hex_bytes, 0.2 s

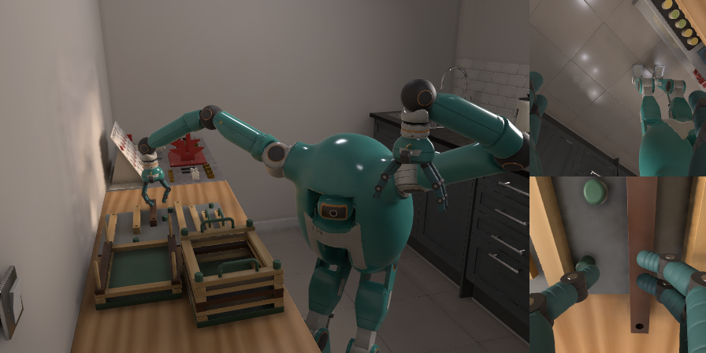R -456 680 1802, 8 100 3, -97 9 -22, 33, tips 0 -25 145, 12 25 147, -12 25 147. L 323 383 998, 0 100 0, -84 0 55, 126, tips 0 75 145, 12 -74 147, -12 -74 147. Base. Camera 1552, -1 31 95, 100 2 0

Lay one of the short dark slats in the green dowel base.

8058887557087EE805BD38008008008007F37F2800800800800800800800800800000800800800800800800800800800800800800
